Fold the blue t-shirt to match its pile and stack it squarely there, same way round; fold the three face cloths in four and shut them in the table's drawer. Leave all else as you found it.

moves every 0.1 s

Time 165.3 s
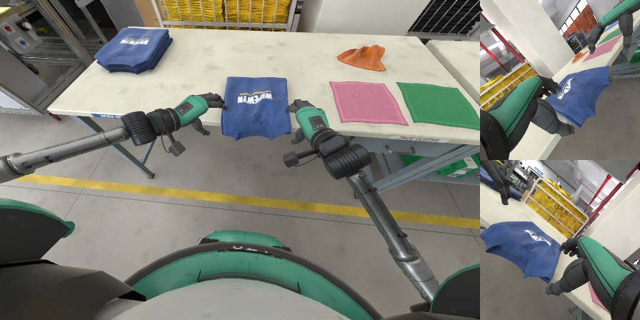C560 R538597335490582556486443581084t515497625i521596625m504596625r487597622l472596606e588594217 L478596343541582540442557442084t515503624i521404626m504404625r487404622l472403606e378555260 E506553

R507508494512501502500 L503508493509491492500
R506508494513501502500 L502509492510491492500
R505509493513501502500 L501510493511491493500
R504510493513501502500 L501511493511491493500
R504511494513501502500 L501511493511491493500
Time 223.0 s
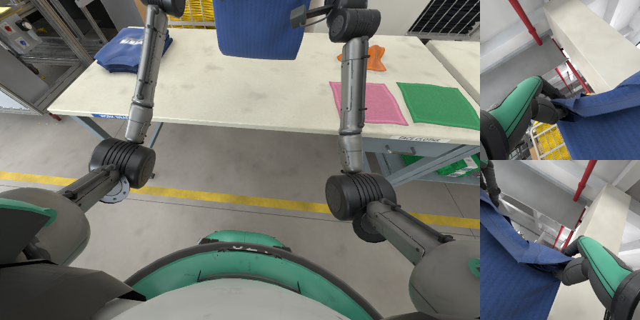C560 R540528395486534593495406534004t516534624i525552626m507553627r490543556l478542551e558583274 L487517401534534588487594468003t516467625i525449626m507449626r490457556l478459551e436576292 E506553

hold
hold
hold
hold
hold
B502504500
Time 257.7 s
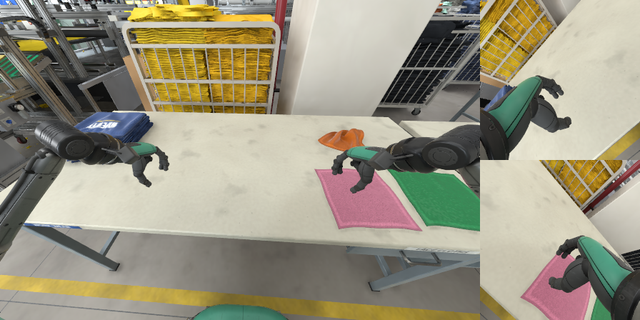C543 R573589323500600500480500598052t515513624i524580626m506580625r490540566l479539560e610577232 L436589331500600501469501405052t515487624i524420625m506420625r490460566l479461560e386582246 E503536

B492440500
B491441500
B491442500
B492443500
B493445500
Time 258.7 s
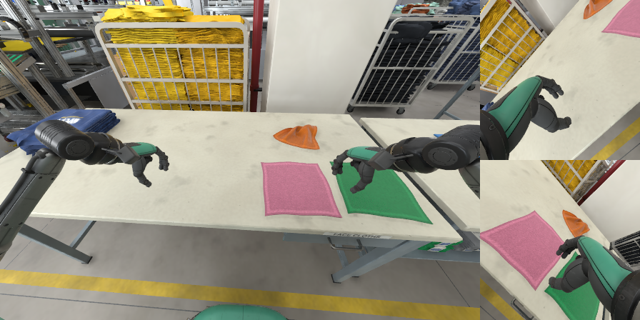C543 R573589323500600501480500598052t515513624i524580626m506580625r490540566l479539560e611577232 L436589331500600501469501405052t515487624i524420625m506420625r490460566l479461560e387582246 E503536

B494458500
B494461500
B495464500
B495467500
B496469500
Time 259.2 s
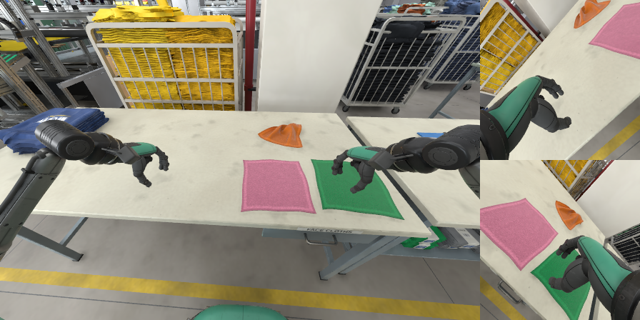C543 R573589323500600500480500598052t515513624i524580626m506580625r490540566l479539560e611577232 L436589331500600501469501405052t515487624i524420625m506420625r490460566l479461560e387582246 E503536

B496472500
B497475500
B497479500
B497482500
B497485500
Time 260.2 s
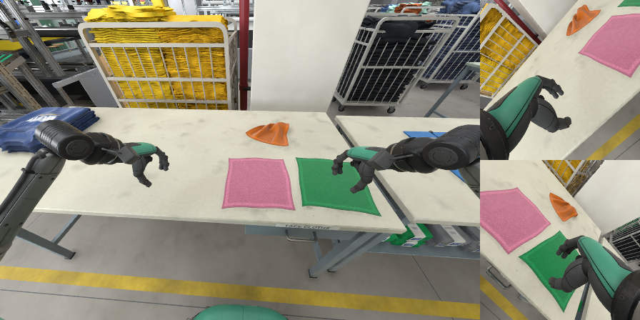C543 R573589323500600500480500598052t515513624i524580626m506580625r490540566l479539560e613577231 L436589331500600501469501405052t515487624i524420625m506420625r490460566l479461560e388582246 E503536

hold
hold
hold
hold
E498506
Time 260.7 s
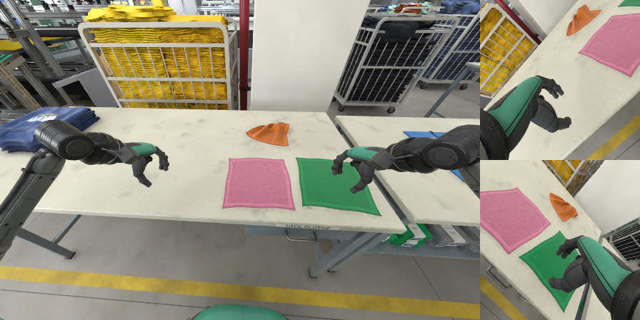C543 R573589323500600500480500598052t515513624i524580626m506580625r490540566l479539560e613577231 L436589331500600501469501405052t515487624i524420625m506420625r490460566l479461560e389582246 E503536

E493522
E488537
E488539
hold
hold
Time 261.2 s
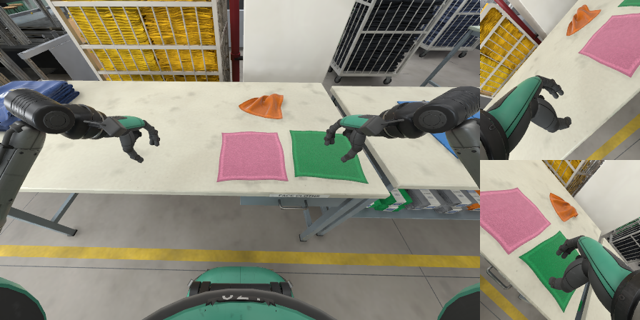C552 R569586328500600500476500597052t515513624i524580626m506580625r490540566l479539560e613574238 L431586330500600501473501404052t515487624i524420625m506420625r490460566l479461560e388579242 E500544

hold
hold
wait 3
R496500500t500506500i500495500m500495500 L505500500t500494500i500505500m500505500
R492500501 L511500500
R487501502t500506500i500495500m500495500 L519500501t500494500i500505500m500505500
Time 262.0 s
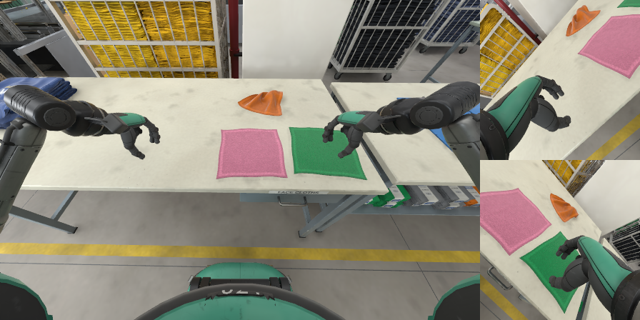C552 R567586328501600501475500597044t515517624i524576626m506577625r490540566l479539560e613574240 L433586330500600501473501404044t515483625i524424625m506423625r490460566l479461560e389579243 E500545

R484502502t500501500i500499500m500499500 L525501502t500499500i500500501m500501500
R480503503t500506499i500496499m500497499l500500499 L531503502t500493499i500503500m500503499r500500499l500500499
R477505503t500501500i500497500m500498500l500501500 L534505501t500499500i500502500m500502500r500500501l501500500
R476507503t500504500i500497500l500500499 L535507501500501500500t500495499i500504499m500503499r499500500l501500500
R476509502t501510498i500494499m500495499r500500497l500500498 L536509502t501490498i499507499m500506499r500500498l500500498
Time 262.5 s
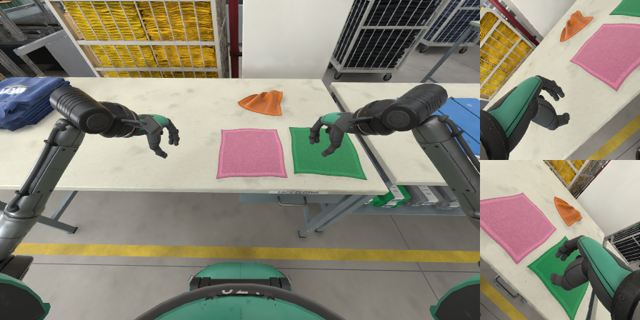C552 R557588330501600500475500597036t515522624i524572625m506573625r490540566l479539559e609576245 L448588331500600500473500404036t515478624i524427625m506427625r490460566l479461559e394582251 E500545

R477511502t500501500i500499500m500499500r499500500l500499500 L535510501t500501500i500501500m500501500r500501500l499500500
R478513502t500497500i500502500r500500501l500500501 L535511501m500499501r500500501l500500501
R479514502m500502501r500500502 L534513500
R479515501i500502500 L534514500
R480516501 L533515500i500499500
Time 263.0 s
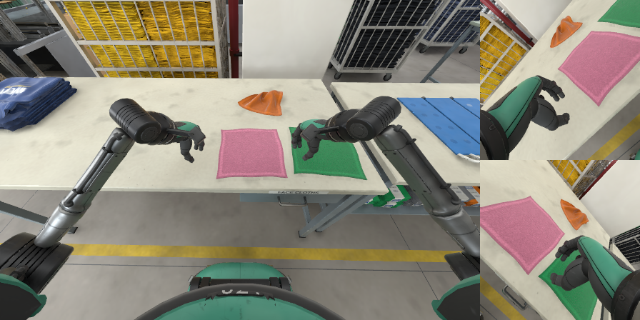C552 R546595331500600500475500597036t515522624i524572625m506572625r490540566l478539560e603581250 L466594331500600500473500404035t515478624i524429625m506428625r490460566l479461560e404587258 E500545

R481518500 L532517500
R483521500 L530521499
R484524500 L527523499
R487524500 L523523499
R489521500 L519520500
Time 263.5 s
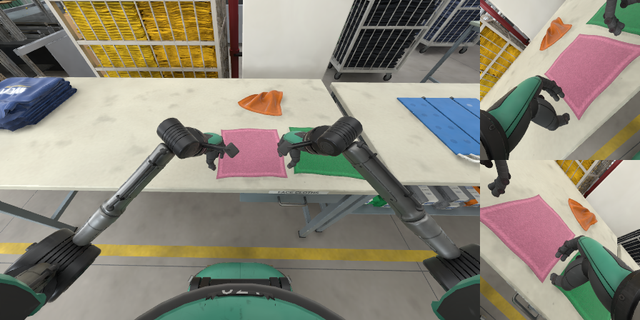C552 R537606331500600500475500597036t515521624i524572625m506572625r490540566l478539560e598586249 L481605331500600500473500404036t515478624i524428625m506428625r490460566l479461560e412591259 E500545

R493516500 L514516499
R495512500 L509512499
L505506499501500500500
R499502499
hold
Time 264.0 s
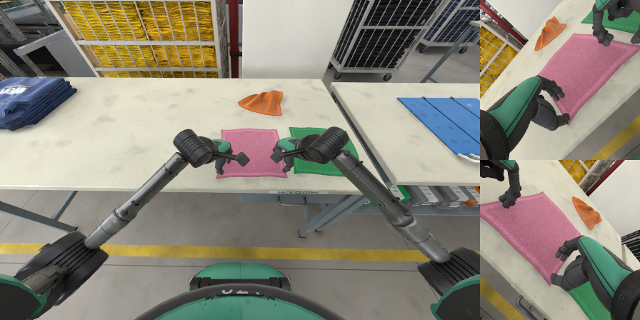C552 R535611331500600500475500597036t515521624i524572625m506572625r490540566l478539560e597587248 L485610330500600501473501404036t515479624i524428625m506428625r490460566l479461560e415593259 E500545

R500499500500501500500
hold
hold
R500505500 L499505501
R500511500 L499510502
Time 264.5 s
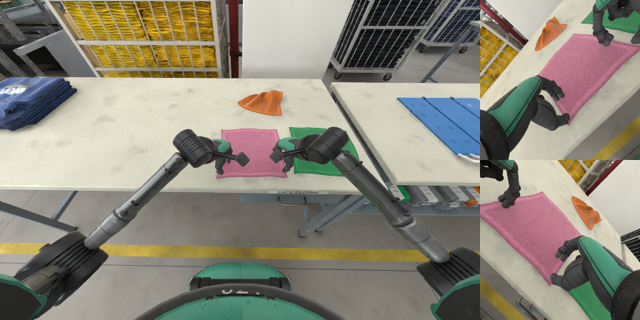C552 R535612331500600500476500597036t515521624i524572625m506572625r490540566l478539560e597588248 L485611331500600501473501404036t515479624i524428625m506428625r490460566l479461560e415593258 E500545

R500514500501500501500 L500513502
R500513499 L500512502
R501508499 L500508501
hold
hold
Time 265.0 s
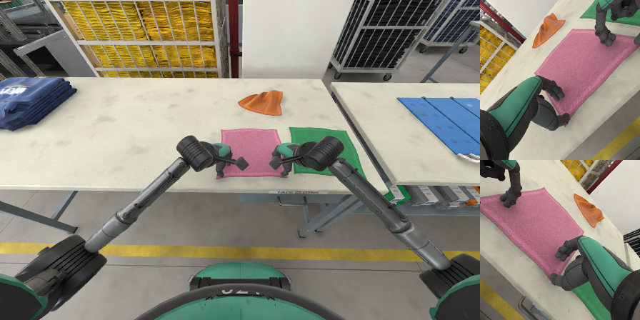C552 R535617331499600501476499597036t515521624i524572625m506572625r490540566l478539560e597588246 L485615332500600501473501404036t515479624i524428625m506428625r490460566l479461560e415594257 E500545

hold
R500500500 L500500500
R500502500 L500501500
R500503500 L500503500
R499504500 L500504499
R499503500 L500504499
R500504500 L500503500
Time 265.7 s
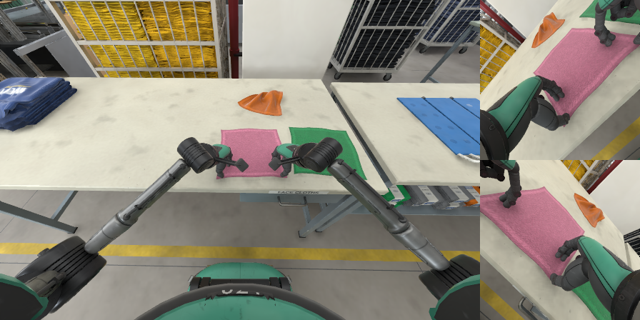C552 R535618331499600502476498597036t515521624i524572625m506572625r490540566l478539560e597589246 L485617332500600501473501404036t515478624i524428625m506428625r490460566l479461560e415594256 E500545

L500504500499500500500
hold
Rt500500501 L500504500
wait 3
Lt500501501
Rm500501501
Ri500500501
hold
L500504500
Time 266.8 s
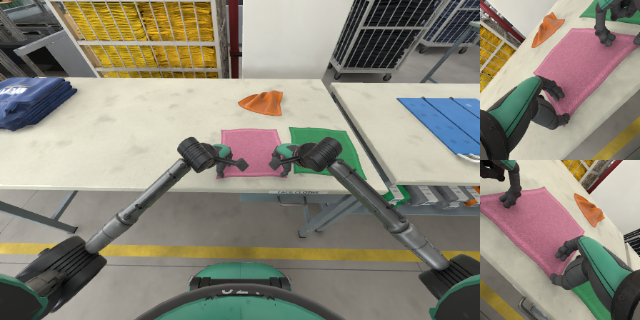C552 R535618331499600502476498597036t515521625i523572626m506572625r490540566l478539560e597589246 L485617332500600501473501404035t515478625i524428625m506428625r490460566l479461560e415594257 E500545

R500504500t500506500i500495500m500495500 Lt500494500i500505500m500505500
Ri500493500
R500503500i500493500m500494500
Rt500506500i500493500m500495500 Lt501493499i500505500m500505500
R500504500t500506500i500492499m500495500
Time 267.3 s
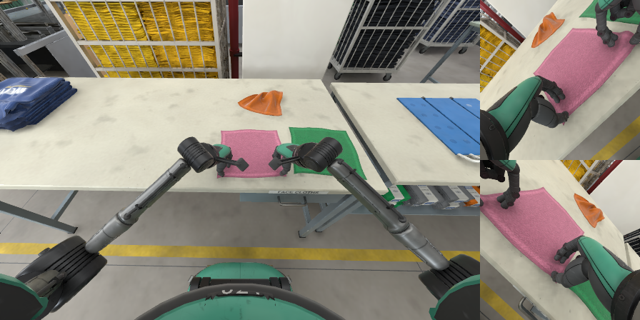C552 R535618331499600502476498597022t515527625i524564626m506565626r490540566l478539560e597589246 L485617332500600501473501404024t515472624i524433625m506434625r490460566l479461560e415594257 E500545

Rt500506500i500492499m500494500 L500503500t501494500i500505500m500505500
Rt500506500i500493500m500495500 Li500505500m500505500
Rt500506500i500494500m500495500 L499504500t500497500i500505500
R501503500t501506500i500494500m500495500 Lt500495500i500505500m500505500
Rt501507499i500492499m500494500 Lt500495500i500505500m500505500
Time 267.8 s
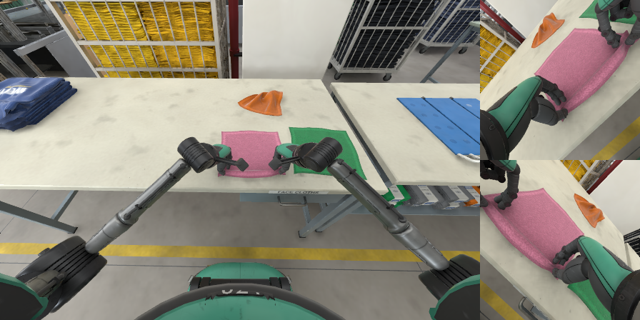C552 R534617331499600502476498597007t515535625i524555626m506558626r490540566l478539560e597589246 L485617332501600501472501404011t515466625i524440626m506440625r490460566l479461560e415594257 E500545

Rt500507500i500492499m500494500 Lt500495500i500505500m500505500
R501504500t500507499i499492498m500494499 Lt500495500i500506500m500505500
Rt500503499m500493499 Lt500494500i500506500m500505500
Rt500502499i499497499m500493499 L499504500t500494500i500506500m500506500
Rt501511497i498494498m499496498 Lt500492499i500507499m500506499
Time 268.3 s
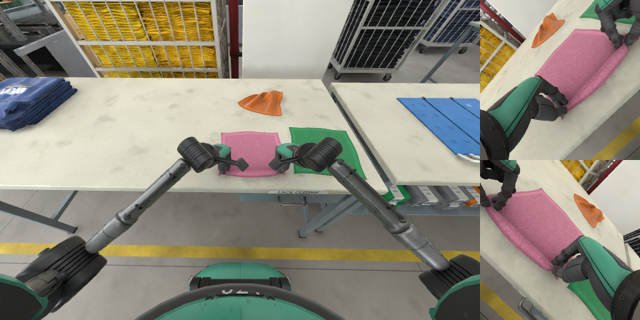C552 R534617332499600502476498597001t515535625i525550626m507552626r490540566l478539560e597589246 L485616332501600501473501404002t515463626i524447626m507445626r490460566l479461560e415594257 E500545

Rt502525492i496489496m498491495r500500497l501500498 Lt500496499m499502499
Rt504536484i494484493m498487491 L499504500t501483494i497509497m499508496r500500498l500500499
Rt505537482i494482492m498484490r500500497l501500497 Lt503471488i495513495m498514493r500500497l500500497
Rt505537482r500500497l501500497 Lt504462482i494517492m498517491l501500497
Ri493482492r500500497 Lr500500497
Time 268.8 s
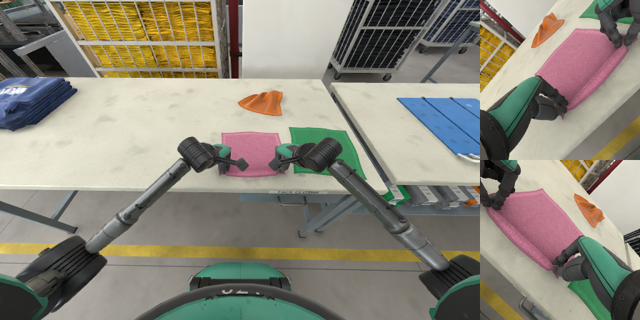C552 R534617331499600502476498597000t514538625i523550626m508552625r490540562l479539556e597589246 L486616332501600501472501404000t515460625i524448626m507449625r490460564l479461557e415594257 E500545

Rr500500497l500500498 Li495518492r500500497l501499497
Rr500500497l500500498 Lt504464482
Rl500500498 L499504500r500500497
Rr500501497l500501498 Lr500500497l500500498
Rl500501498 Ll500500498
Lr500499497l500500498
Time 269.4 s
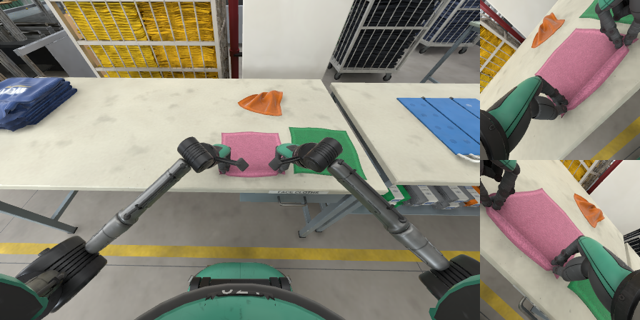C552 R534617331499600502476498597000t515538625i526549625m508553626r491541557l479540552e597589246 L485616332501600501473501404000t515460625i524449626m508449625r490460559l479460553e415594257 E500545

Rr499501499l500501499 Ll500499498
R501502500 L499502500
R501499501499500499500r499501499l500501499 L499499501r500499499
R501494501498500499500r500502499 L499495502499500501500l500499499
R500489502498500499500 L499489503498500501500r499499499
R500484504498500499500 L500484504498501501500m497515491r499499499
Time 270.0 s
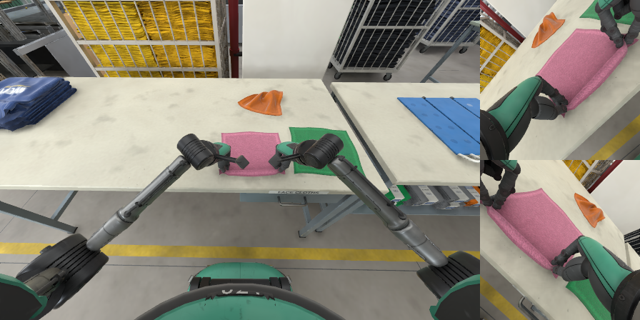C552 R535615331500600500476500597000t515538625i526549625m508553626r490543556l478541551e596588247 L485614332500600499473499404000t515460625i524448626m508449625r490458556l478458551e416594258 E500545

R500481506497500499500 L500481506497500501500
R500480509497500499500 L500481509497500501500r500499500
R500482511497499499500 L500482511497500501500t505464482
R501484513497500499500 L499484513
R501486515497500499500 L499486516498500500500
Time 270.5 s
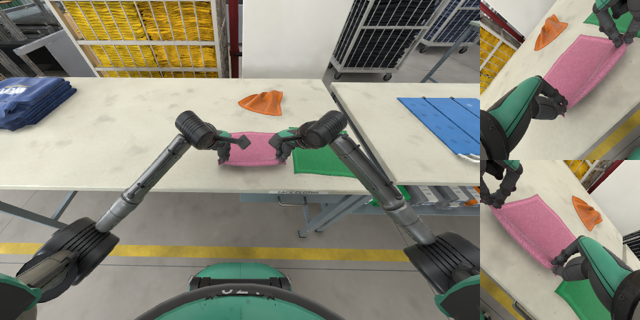C552 R535606336502600495476506597000t515538625i526549625m508553626r490543556l478541551e593587256 L486605336498600495472495404000t514460625i524449626m505449625r490457556l478458551e419591266 E500545

R500487517 L499488518498500501500
R500490518498500500500 L500490519498500501500
R501492519498500500500 L500492520498500501500
R501493520498500499500 L499493521498500501500
R500495520498500499500 L499495521498500501500
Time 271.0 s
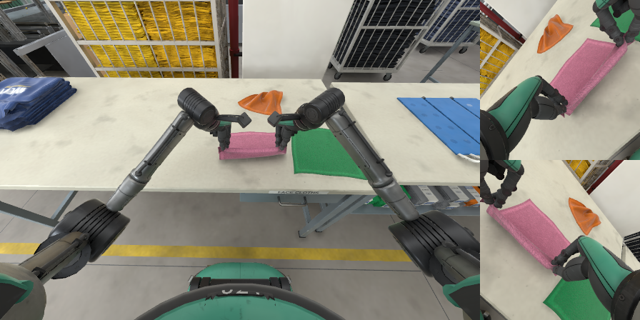C552 R535601345502600491476510597000t515538625i526549625m508553626r490543556l478541551e589584266 L486600346497600491472490404000t514460625i524449626m505449625r490457556l478458551e424587274 E500545

R500497521498500499500 L499498521498500500500
R500500521498499499500 L500500522498500500500
R501502521498500500500 L500502522
R501504521498500500500 L500503521499500501500
R501505521498500499500 L499505521498500501500
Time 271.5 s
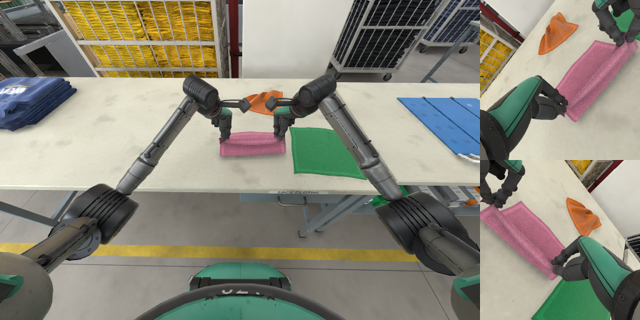C552 R535601356503599486476514596000t515538625i526549625m508553626r490543556l478541551e583580274 L486600357496599487472487405000t514460625i524449626m505449625r490457556l478458551e429582281 E500545

R500507520498500499500 L499507521498500501500
R500510518498500499500 L499510520498500501500
R500513516498500499500 L499513517498500501500e504491509
R501515514498500499500 L499515515498500501500e500489509
R501517512498500499500 L499517512498500501500e499490507
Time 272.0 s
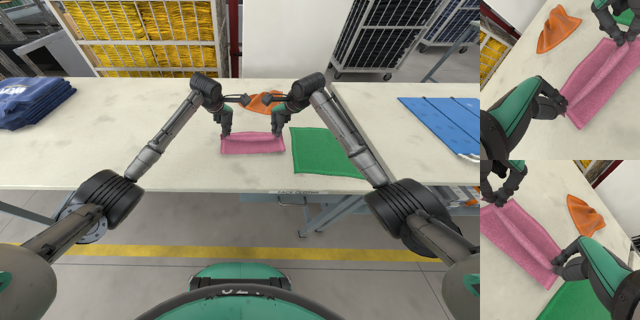C552 R535606364505598482476519595000t515538625i526549625m508552625r490543556l478541551e578578279 L486605366495598482472482406000t514460625i524449626m505449625r490457556l478458551e433577286 E500545

R501516509498500500500 L499517509
R500514505 L499514505499500500500
R500511502499500499500 L499511503499500500500
R501508501 L499507501
hold
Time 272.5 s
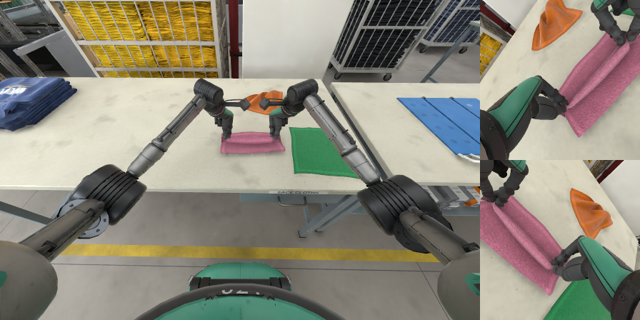C552 R535612367506598479477522595000t515538625i526549625m508552625r490543556l478541551e575577281 L486611369495598480473479406000t514460625i524449626m505449625r490457556l478458551e434576287 E500545

L499502500500500501500
hold
hold
R501501501501500501500t503532485i494487494m497488493r500500501l500500501 L499501501501500500500t504469485i496515493m500512493l500500501
R500501503502500501500t501513494i498501499m498501497r500498503l501499503 L499501503502500499500t502489495i499498500m501498498r500501504
